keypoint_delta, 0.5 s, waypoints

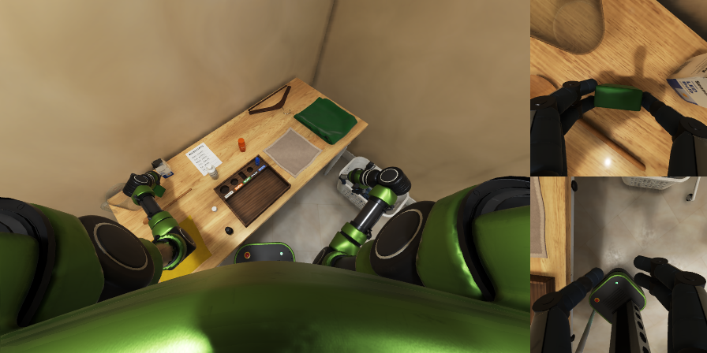R 385 739 314, 12 98 17, 82 0 -58, 36, tips 0 -27 145, 12 26 146, -12 26 146. L -595 883 362, -37 93 5, 24 5 97, 49, tips 0 33 145, 12 -33 146, -12 -33 146. Base. Camera 970, 0 90 44, 100 0 0

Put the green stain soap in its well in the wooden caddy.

R500500500497500502504500497t500499500i500500500m500501500 L589406498538500516497501572t500486497i500511498m500513498 B500500500
